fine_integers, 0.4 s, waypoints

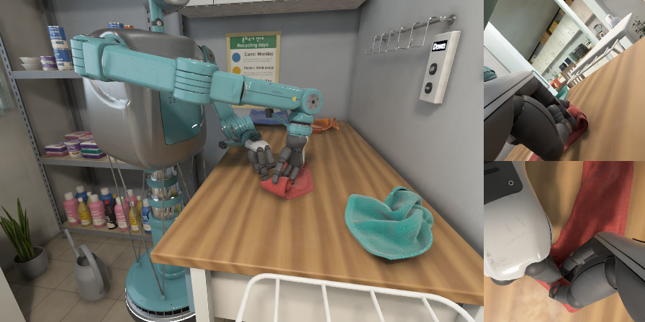R 529 -115 872, -25 -73 -64, 21 60 -77, 6, tips 15 34 125, 21 56 125, 4 55 125. L 489 -97 868, 42 -37 -83, -63 54 -56, 0, tips 21 -44 80, 17 -47 124, 6 -43 75. Base. Camera 707 -697 1163, -41 84 -36, 90 43 -2
52890,-11510,87180,-4509,-26861,12601,641,1500,3441,12464,2123,5641,12541,416,5522,12529,48870,-9705,86822,-11594,25410,-7816,0,2094,-4436,8011,1732,-4703,12427,636,-4326,7464,0,0,0

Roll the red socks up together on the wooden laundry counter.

52820,-11678,87231,-4506,-26860,12600,1080,1499,3090,12464,2123,6140,12541,416,6122,12529,48879,-9697,86791,-11599,25413,-7803,0,2091,-4450,8017,1732,-4900,12526,638,-4328,7481,8,-3,0
